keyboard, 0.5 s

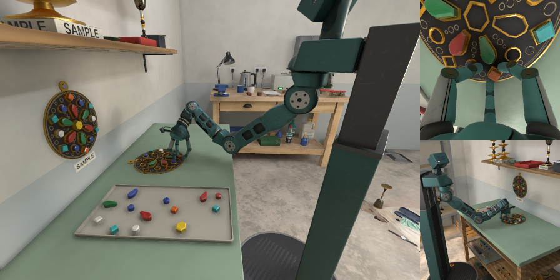R -160 455 844, -12 98 -13, 64 18 75, 34, tips 0 -24 152, 23 13 153, -22 12 152. Base. Camera 478, 0 40 92, 100 0 0

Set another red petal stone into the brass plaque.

> d4 r19 s10 z4 thumb 0 -3 0 index 0 -1 0 middle -2 1 0
